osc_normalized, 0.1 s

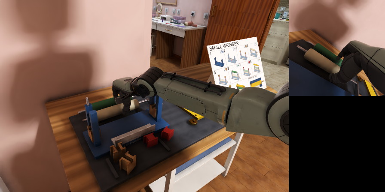R 785 126 68, 32 0 -95, 95 -1 32, 40, tips 19 15 149, 19 97 150, 8 52 90, -13 48 79. Base. Camera 219 388 474, 71 -48 -51, -55 -84 2

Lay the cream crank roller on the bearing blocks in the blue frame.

[0.010, -0.003, -0.043, 0.000, 0.002, 0.015, 0.42, 0.000, 0.008, 0.000, 0.000, -0.016, 0.000, 0.000, 0.000, 0.000, 0.000, 0.000, 0.000, 0.000, 0.000, 0.000]
